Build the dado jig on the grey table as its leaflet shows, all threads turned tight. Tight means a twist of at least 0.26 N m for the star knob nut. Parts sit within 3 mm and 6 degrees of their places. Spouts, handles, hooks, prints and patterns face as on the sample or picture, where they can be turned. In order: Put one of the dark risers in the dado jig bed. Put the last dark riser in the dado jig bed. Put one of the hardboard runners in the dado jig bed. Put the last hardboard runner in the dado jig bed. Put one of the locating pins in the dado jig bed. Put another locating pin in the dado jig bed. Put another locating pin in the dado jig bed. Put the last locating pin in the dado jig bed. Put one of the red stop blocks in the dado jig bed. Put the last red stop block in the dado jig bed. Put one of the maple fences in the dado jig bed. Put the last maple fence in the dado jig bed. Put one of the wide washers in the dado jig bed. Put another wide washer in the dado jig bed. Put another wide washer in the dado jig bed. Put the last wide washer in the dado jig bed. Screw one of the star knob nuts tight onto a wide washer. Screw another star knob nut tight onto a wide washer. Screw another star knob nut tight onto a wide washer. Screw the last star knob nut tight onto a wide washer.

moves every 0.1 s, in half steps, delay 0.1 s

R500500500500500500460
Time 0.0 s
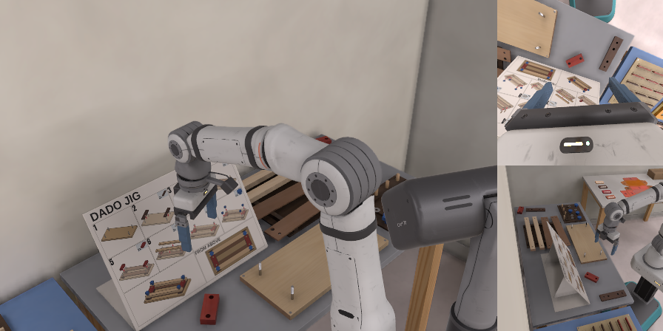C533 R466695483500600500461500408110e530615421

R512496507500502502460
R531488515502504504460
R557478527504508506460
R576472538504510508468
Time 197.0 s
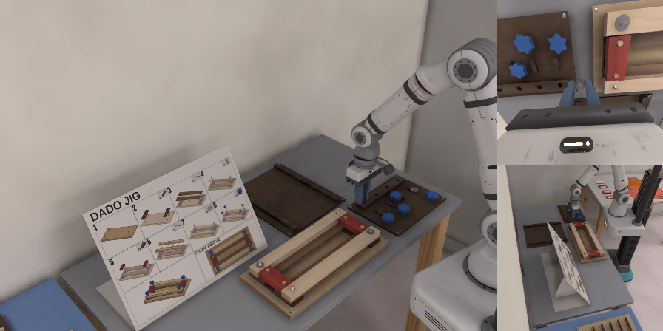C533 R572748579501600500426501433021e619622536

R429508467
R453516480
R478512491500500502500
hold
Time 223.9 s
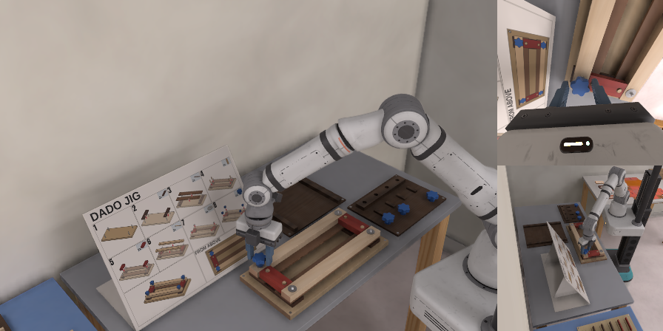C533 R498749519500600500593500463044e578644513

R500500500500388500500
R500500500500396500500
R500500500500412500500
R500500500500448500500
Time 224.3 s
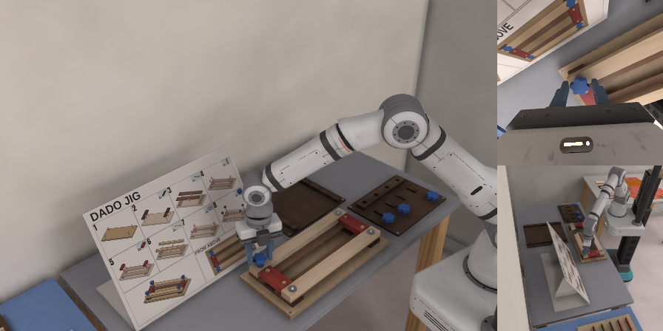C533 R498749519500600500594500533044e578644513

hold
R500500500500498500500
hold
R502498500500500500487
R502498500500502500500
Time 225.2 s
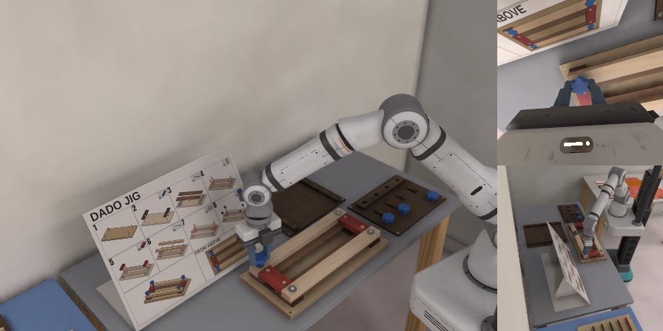C533 R498749518500600500589500545034e578644513

R502500500500608500500
R502500502500614500500
R502500502500614500500
R502500502500614500500
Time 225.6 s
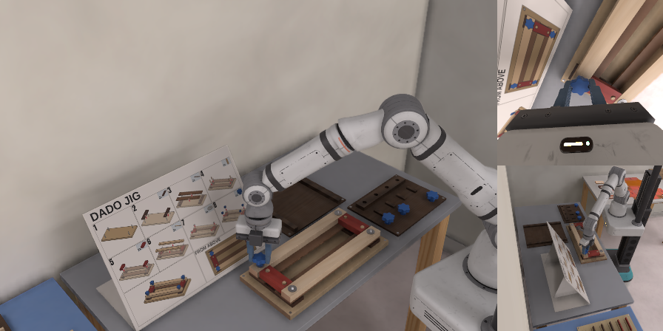C533 R498749518500600500595500469034e578644513

R502500502500614500500
R502500502500614500500
R502500502500614500500
R502500502500614500500
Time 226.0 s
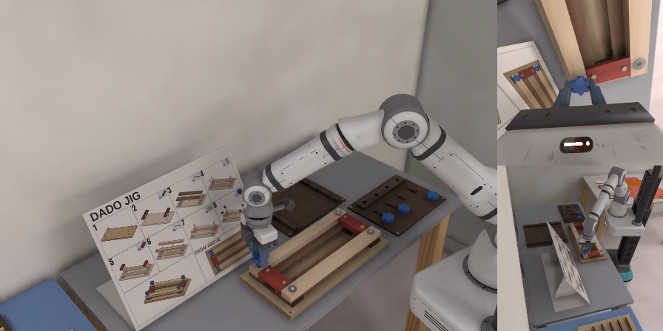C533 R498749518500600500541500409034e578644513

R502500502500614500500
R502500502500616500500
R502500502500616500500
R502500502500614500500
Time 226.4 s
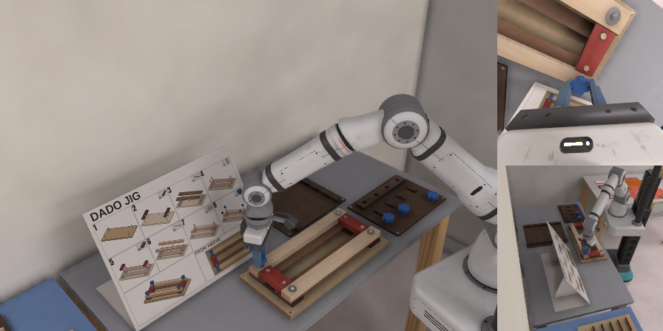C533 R498749518500600501459501409034e578644513

R502500502500614500500
R502500502500614500500
R502500502500614500500
R502500502500614500500
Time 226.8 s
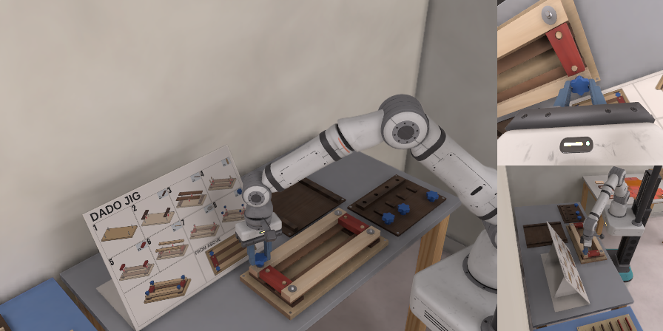C533 R498749518501600500405501468034e578644513

R502500502500614500500
R502500502500614502500
R502500502500614502500
R502500502500616500500
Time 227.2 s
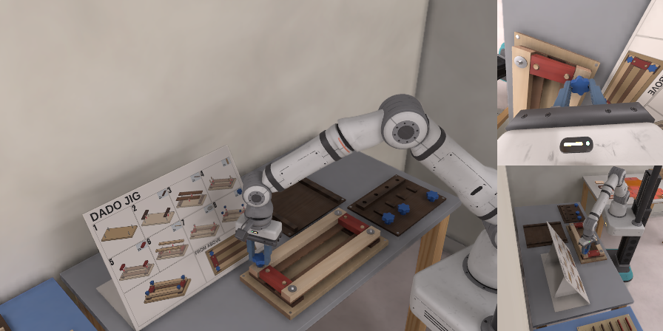C533 R498749518500600500413500549034e578644513

R502500500500614500500
R502500500500604500500
R502500500500588500500
R502500500500552500500
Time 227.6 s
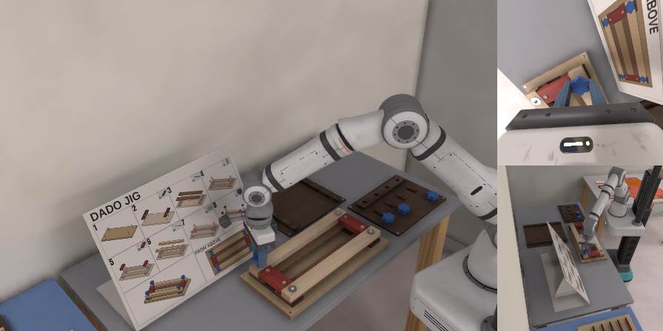C533 R498749518500600500465500594034e578644513

R502500500500520500500
hold
hold
R502500500500496500511
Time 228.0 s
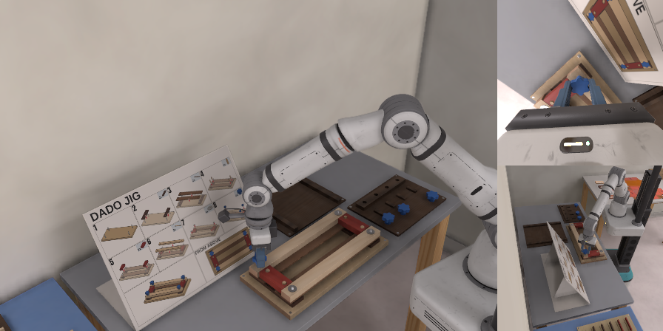C533 R498749518500600501489499599034e578644513

R502500500500490500500
R502500500500462500500
R502500500500430500500
R500500500500404500500
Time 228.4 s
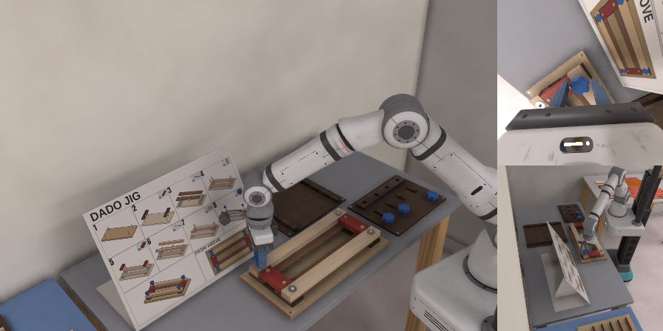C533 R498749518500600501471500596045e578644513

R500500500500392500500
R500500500500388500500
R500498500500386500500
R500498500500386500500
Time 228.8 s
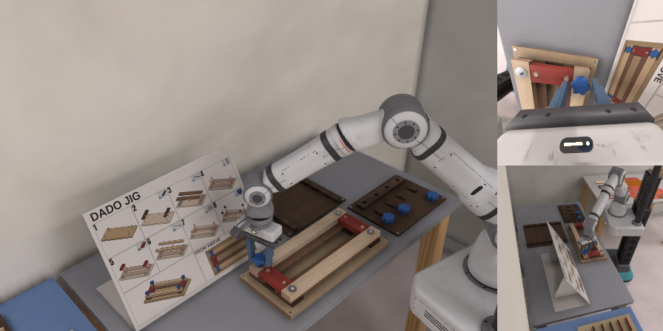C533 R498749518500600500412500547045e578644513

R500500500500386500500
R500500500500386500500
R500500502500386500500
R500500502500386500500
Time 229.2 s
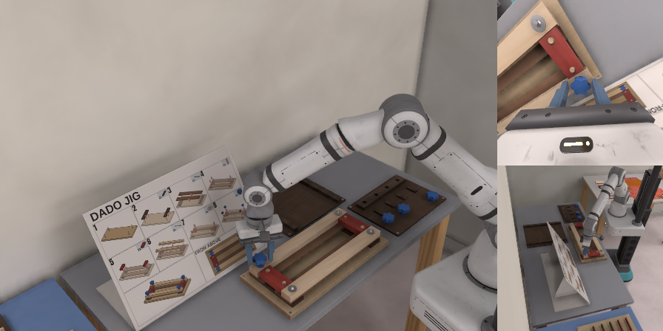C533 R498749518500600500406500466045e578644513

R500500500502386500500
R500500498502384500500
R500498498500384500500
R500498500500386498500
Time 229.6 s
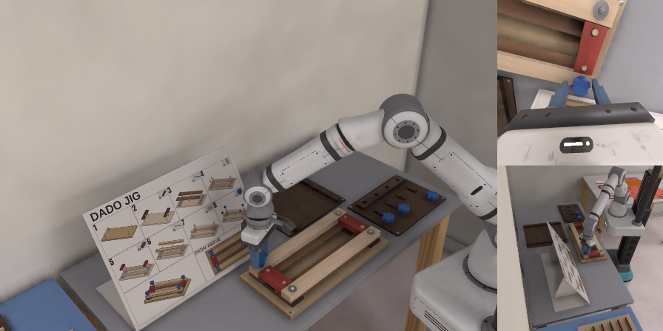C533 R498749518500600500463500407045e578644513

R500500502500386500500
R500500500500386500500
R500500500500386500500
R500500500502386500500
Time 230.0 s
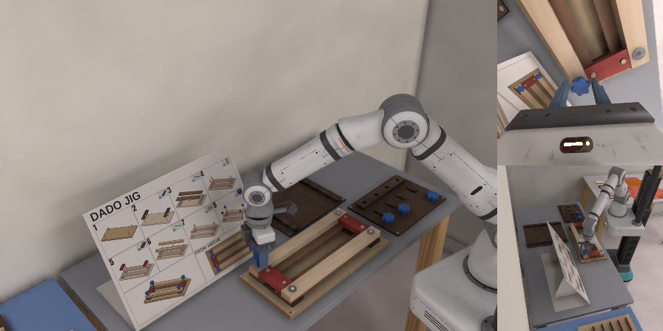C533 R498749519500600500543500410045e578644513

R500500500500386500500
R500498500500386500500
R500500500500386500500
R500500498500386500500
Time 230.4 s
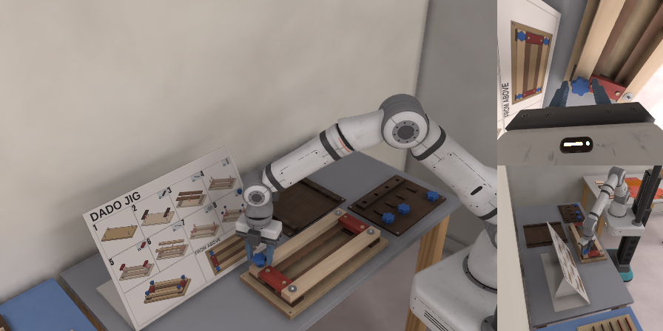C533 R498749519500600500596500472045e578644513

R500500498500388500500
R500500500500398500500
R502500500500414500500
R502500500500448500500
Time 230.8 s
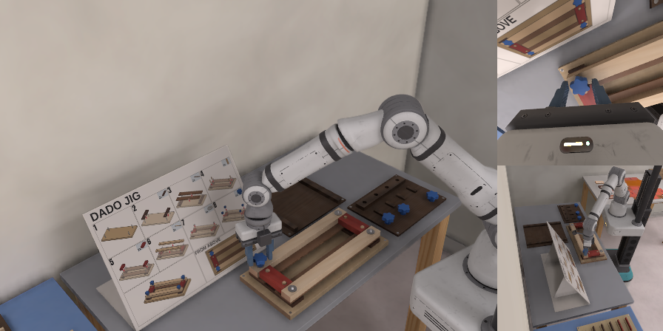C533 R498749518500600500592500540045e577644513

R500498500
hold
R500500500500500500500
hold
R500500500500500500487
R500500500500502500500
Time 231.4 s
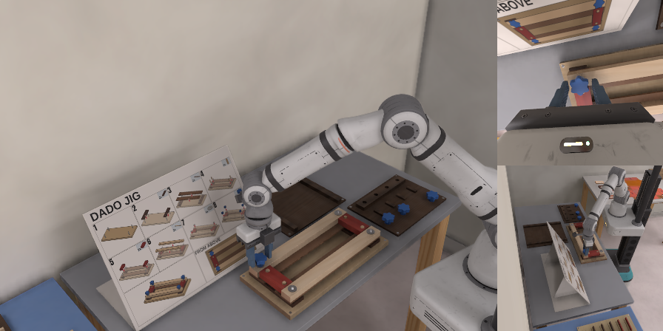C533 R498749518501600500580499560045e578644513

R500500500500508500500
R500500500500538500500
R502500502500570500500
R502500502500594500500
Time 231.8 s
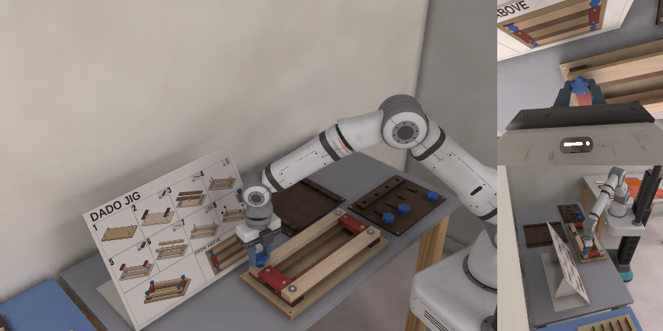C533 R498749518500600500583500556034e577644513

R502500502500606500500
R502500502500614500500
R502500502500616500500
R502500502500614500500
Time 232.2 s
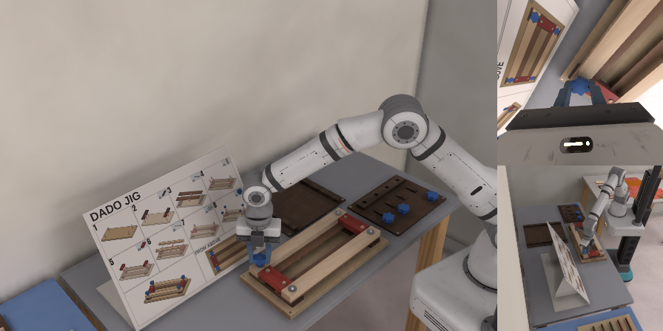C533 R498749518500600500598500479034e578644513

R502500502500614500500
R502500502500614500500
R502500502500614500500
R502500502500616500500
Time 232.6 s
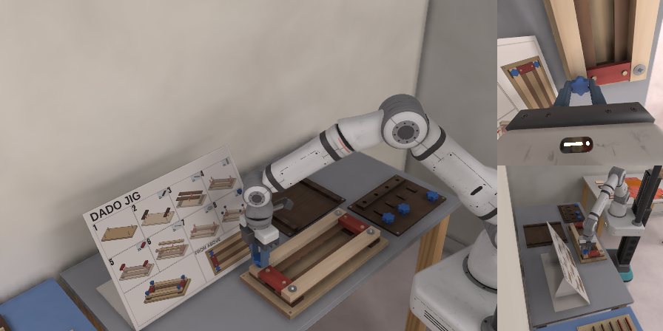C533 R498749518500600500550500413034e578644513

R502500502500616500500
R502500502500614500500
R502500502500614500500
R502500502500614500500
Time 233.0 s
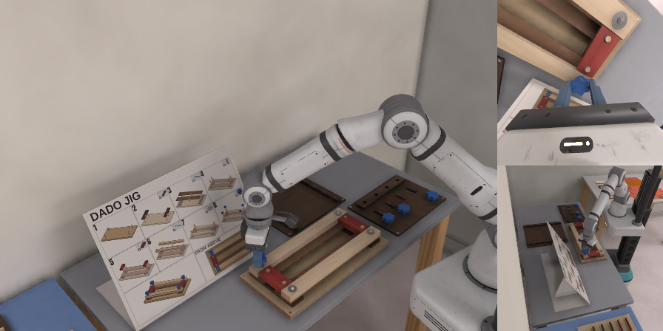C533 R498749518500600500469500405034e578644513

R502500502500614500500
R502500502500614500500
R502500502500616500500
R502500502500616500500
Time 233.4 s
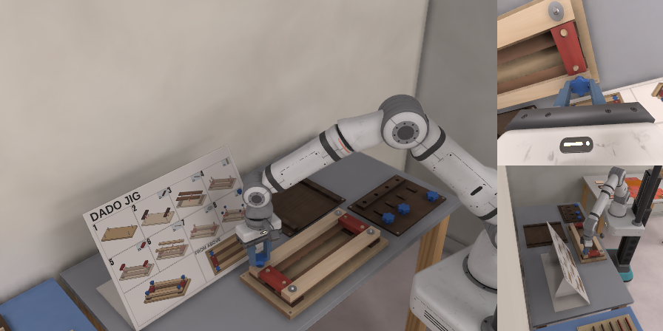C533 R498749518500600501409501459034e577644513

R502500502500614500500
R502500502500614500500
R502500502500614502500
R502500502500616502500
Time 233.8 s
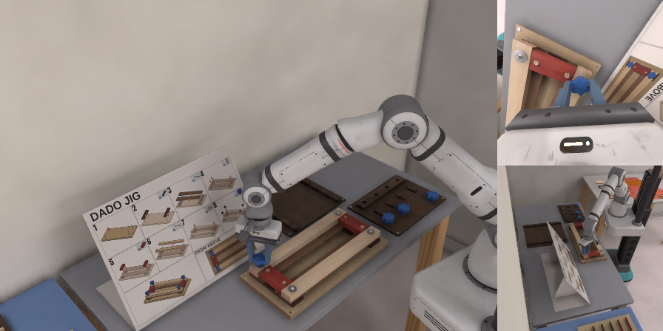C533 R498749518501600500408500540034e577644513

R502500502500614500500
R502500502500604500500
R502500500500586500500
R502500500500552500500
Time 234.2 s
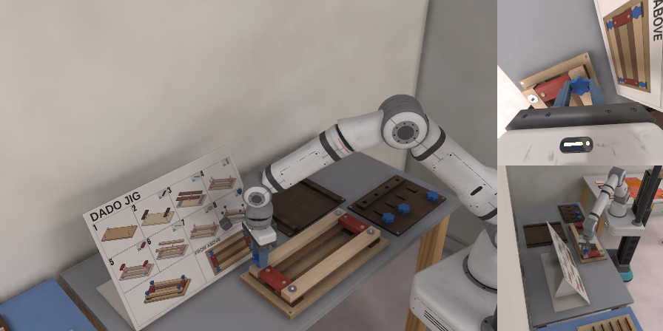C533 R498750518500600500466500594034e578644513

hold
hold
hold
R502500500500498500510
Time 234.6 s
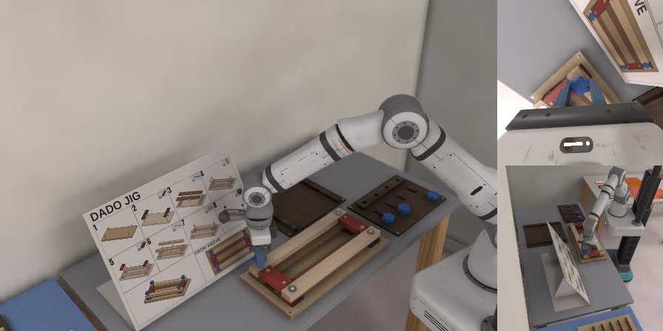C533 R498750518500600501488499599034e578644513

R502500500500490500500
R502500500500462500500
R500498500500430500500
R500498500500406500500
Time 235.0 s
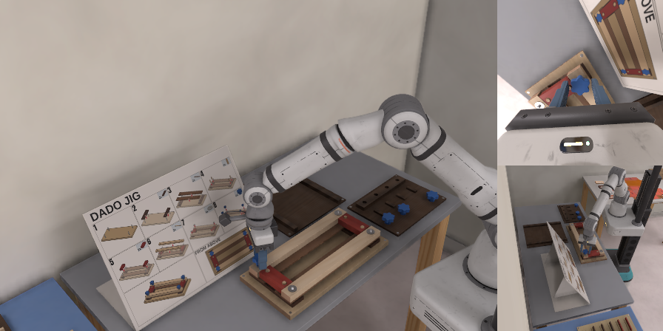C533 R498750518500600501470499595044e578644513

R500498500500392500500
R500500500500388500500
R500500500500386500500
R500500502500386498500
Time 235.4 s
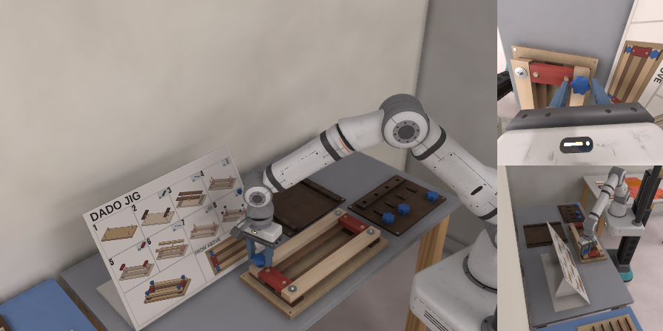C533 R498749518500600500412500547044e578644513

R500500502500386498500
R500500500500386500500
R500500500500386500500
R500498500500386500500
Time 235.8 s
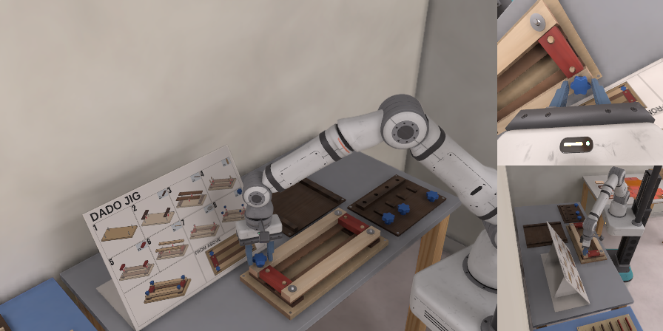C533 R498750519500600500406500466044e578644513

R500500500500386500500
R500500500500386500500
R502500500500386500500
R500500500500386500500
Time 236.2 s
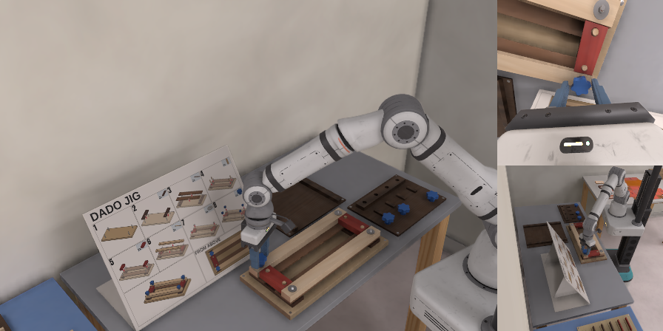C533 R498750519500600500453500412044e578644513

R500500500500386500500
R500500500500386500500
R500500500500386500500
R500498500500386500500
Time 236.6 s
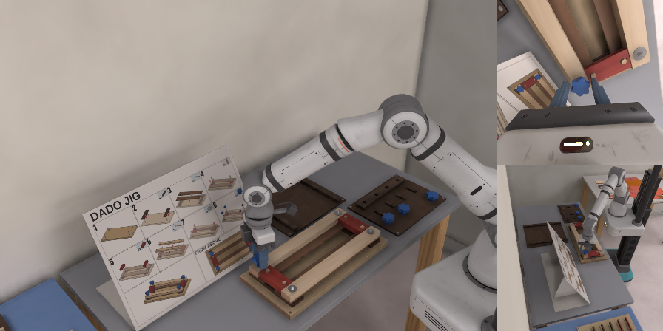C533 R498750519500600500543500410044e577644514

R500498500502386500500
R500500498502384500500
R500500498500384500500
R500500500500386500500
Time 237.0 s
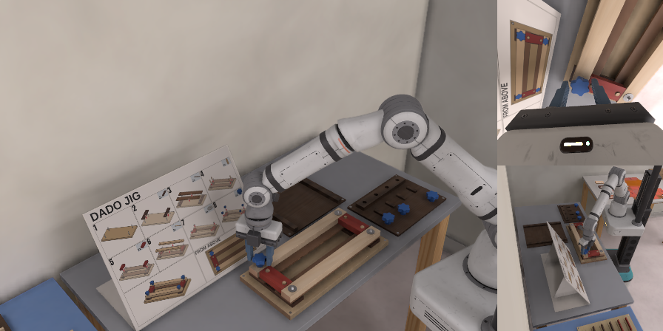C533 R498750518500600501596500472044e577644513

R500500502500388500500
R500500500500398500500
R500500500500414500500
R500498500500448500500
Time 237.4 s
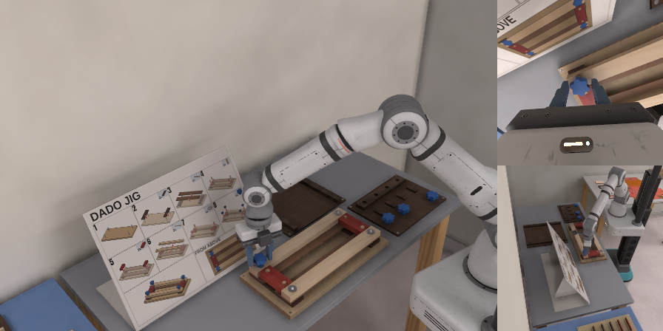C533 R498750519500600500588500547044e577644513

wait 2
R500500500500500500500
hold
R502500500500500500487
R502500498500502500500
R500500498500510500500
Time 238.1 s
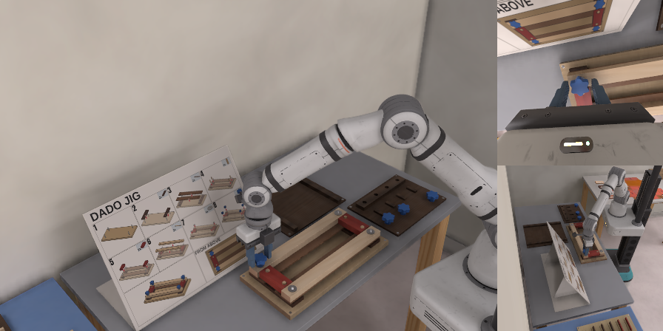C533 R498750519500600500580499560044e578644513

R498500500500538500500
R500500500500568500500
R500500500500594500500
R502500500500608500500
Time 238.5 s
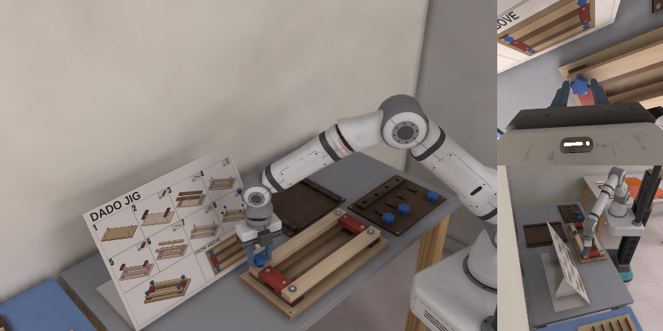C533 R498750518500600500593500537037e577644513

R502500500500612500500
R502500500500614500500
R500500500500614500500
R500500500500614500500
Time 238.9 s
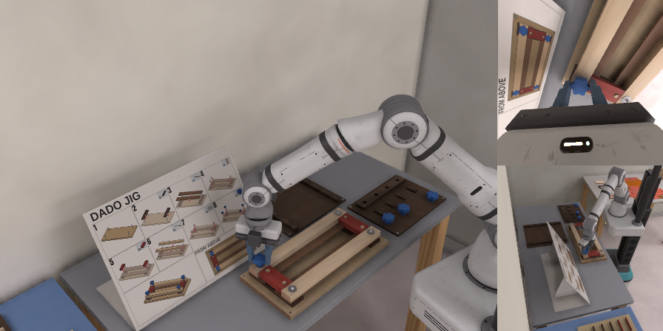C533 R498750518500600500595500469036e577644513

R500500500500614500500
R500500500500614500500
R500500502500614500500
R500500502500614500500
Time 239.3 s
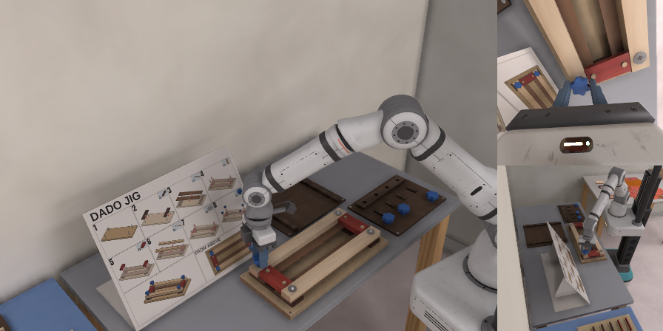C533 R498750518500600500541500409036e577645513

R500500502500616500500
R500500502500616500500
R502500502500614500500
R502500502500614500500
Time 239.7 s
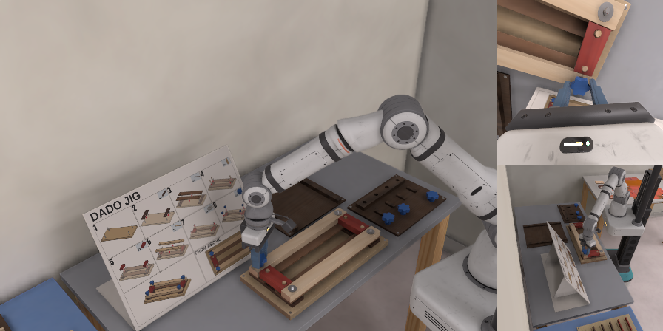C533 R498750518500600500450500414036e577645513

R502500502500614500500
R502500502500614500500
R502500502500614500500
R502500502500614500500
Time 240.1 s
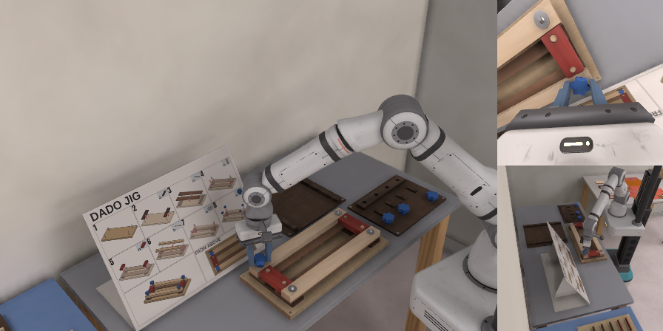C533 R498750518500600500402500479036e577644513

R502500502500614500500
R502500502500614500500
R502500502500614500500
R502500502500614500500
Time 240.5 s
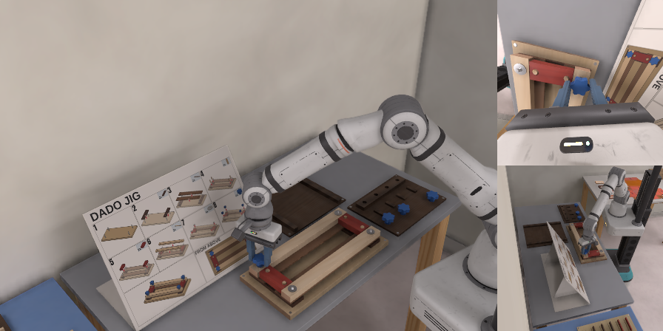C533 R498750518500600500419500558036e577645513

R502500502500604500500
R502500502500588500500
R502500500500552500500
R502500500500520500500
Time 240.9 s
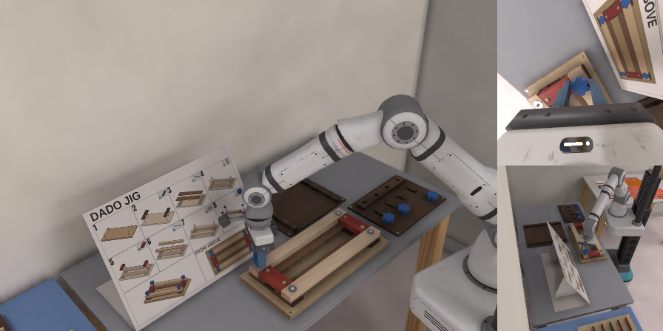C533 R498750518500600500479500598036e577645513

R500500500500498500500
R500500500500496500500
hold
hold
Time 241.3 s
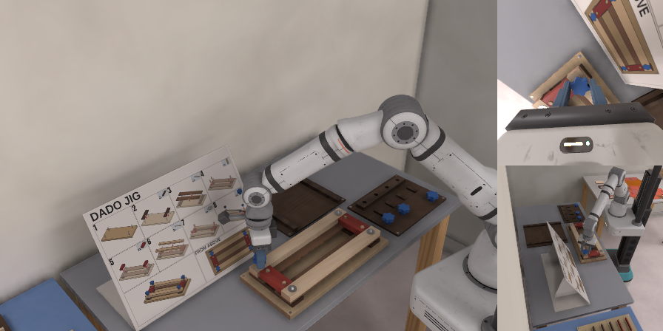C533 R498750518500600500486500599036e577645513

hold
R502500500500502500500
R502500500500504500500
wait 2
R502500500500502500510
R502500500500496500508
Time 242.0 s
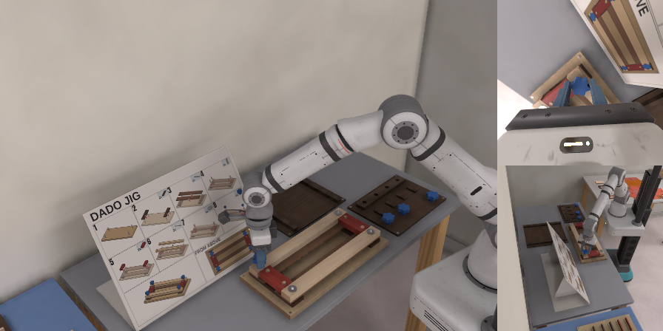C533 R498750518500600500487500599036e577644513

R502500500500474500500
R500498500500448500500
R500498500500420500500
R500500500500400500500
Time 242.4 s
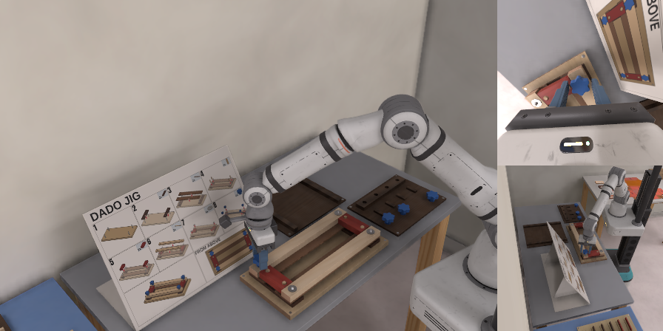C533 R498750518500600500461500592044e577644513

R500500500500390500500
R500500500500390500500
R500500500500408500500
R500500500500432500500
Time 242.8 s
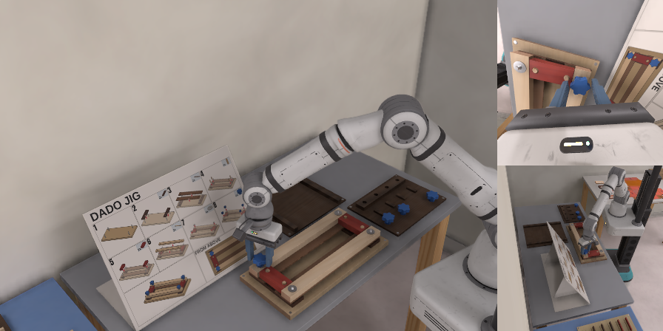C533 R498750518500600500408500539044e577644513

R500500500500462500500
R500498500500486500500
hold
hold
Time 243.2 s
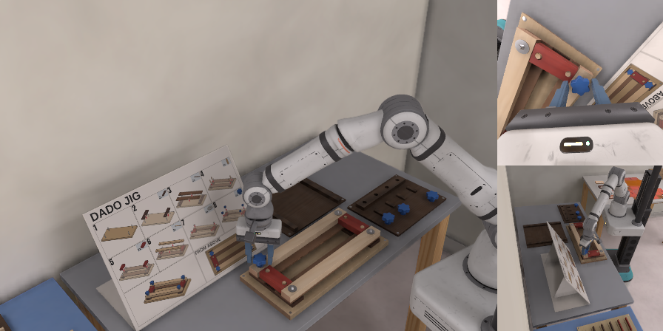C533 R498750518500600500401500516044e577644513

R500500500500502500487
R500500500500508500500
R500500500500528500500
R500500500500552500500
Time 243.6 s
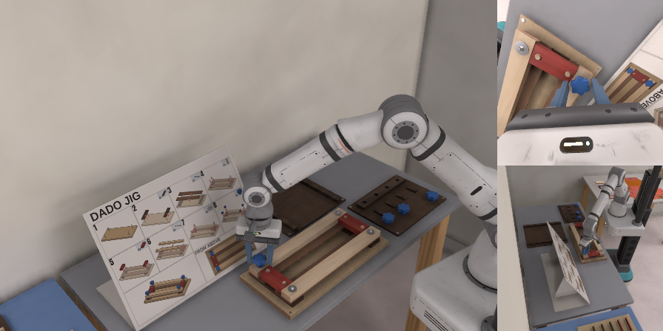C533 R498750518500600500402500520039e577644513

R500500498500580500500
R500500500500500500500
hold
hold
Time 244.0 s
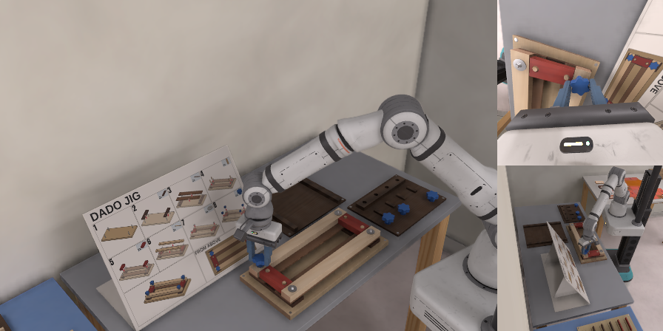C533 R498750518500600500407500536034e577644513

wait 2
R500500500500500500500
R500500500500510500500
R500500500500520500500
R500500500500518500500
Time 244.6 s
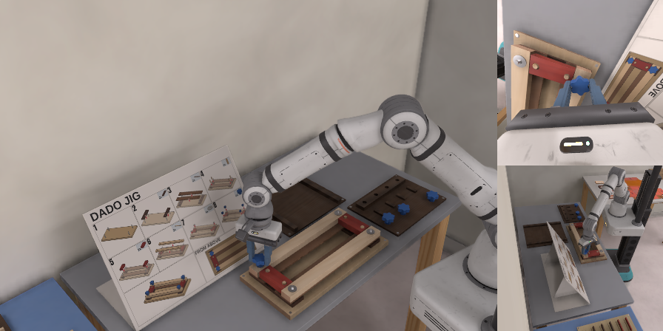C533 R498750518500600500408500540034e577645513

hold
hold
R500500500500504500512
hold
hold
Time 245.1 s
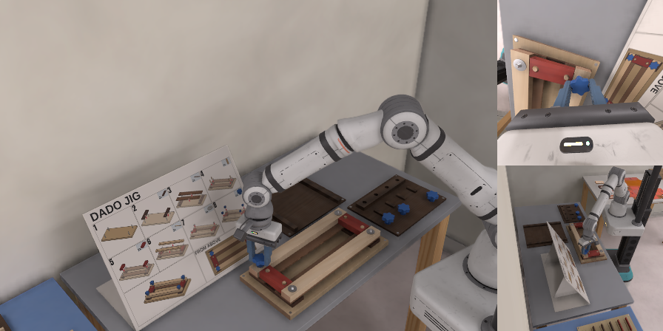C533 R498750518500600500410500543034e577645513

hold
hold
hold
R500496500
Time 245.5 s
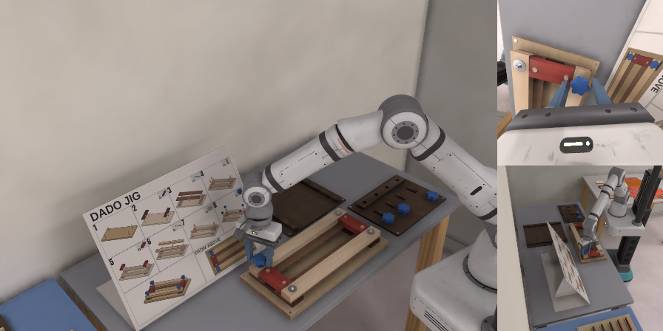C533 R498750518500600500411500545046e577645513

R500480500
R506460502
R529448515500490500500
R555448531500480500500
